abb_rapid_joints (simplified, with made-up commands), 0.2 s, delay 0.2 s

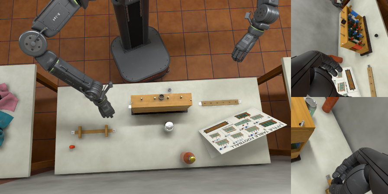R joints 85 69 -123 102 49 -32 50, 475 -353 841, -13 -6 -99, 98 15 -14, 12, tips 12 24 105, 17 48 106, 3 51 105, -11 44 102, -23 45 92. L joints 99 77 -113 105 113 -39 -69, 502 320 991, 33 9 -94, -26 97 0, 50, tips 13 -8 105, 18 -71 105, 3 -71 105, -11 -71 102, -23 -73 92. Torso joints 774. Base. Camera 707 -250 1946, -20 8 -98, 40 92 0
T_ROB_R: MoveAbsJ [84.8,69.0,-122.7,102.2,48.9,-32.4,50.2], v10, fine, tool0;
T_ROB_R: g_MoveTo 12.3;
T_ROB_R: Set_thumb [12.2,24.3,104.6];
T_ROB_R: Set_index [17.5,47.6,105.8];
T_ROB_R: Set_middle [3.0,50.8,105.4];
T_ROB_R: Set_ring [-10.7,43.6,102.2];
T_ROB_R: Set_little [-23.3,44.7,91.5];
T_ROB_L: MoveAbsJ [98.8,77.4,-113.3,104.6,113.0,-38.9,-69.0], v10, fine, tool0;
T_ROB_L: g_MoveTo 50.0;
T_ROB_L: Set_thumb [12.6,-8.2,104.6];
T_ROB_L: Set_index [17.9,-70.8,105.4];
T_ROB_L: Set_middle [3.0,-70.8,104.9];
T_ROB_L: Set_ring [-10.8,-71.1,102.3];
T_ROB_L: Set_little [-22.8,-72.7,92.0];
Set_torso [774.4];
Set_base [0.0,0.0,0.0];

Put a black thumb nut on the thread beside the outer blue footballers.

T_ROB_R: MoveAbsJ [90.8,65.6,-123.9,103.1,67.9,-29.9,20.4], v150, fine, tool0;
T_ROB_R: g_MoveTo 0.0;
T_ROB_R: Set_thumb [12.7,34.3,102.4];
T_ROB_R: Set_index [17.4,41.1,103.8];
T_ROB_R: Set_middle [3.4,46.2,103.5];
T_ROB_R: Set_ring [-10.7,43.3,102.2];
T_ROB_R: Set_little [-23.2,44.7,91.5];
T_ROB_L: MoveAbsJ [98.8,77.4,-113.3,104.7,113.0,-39.0,-68.9], v10, fine, tool0;
T_ROB_L: g_MoveTo 50.6;
T_ROB_L: Set_thumb [12.3,-7.6,104.8];
T_ROB_L: Set_index [17.9,-71.1,105.5];
T_ROB_L: Set_middle [3.8,-70.3,104.7];
T_ROB_L: Set_little [-22.7,-72.7,92.0];
Set_base [0.2,0.0,0.0];
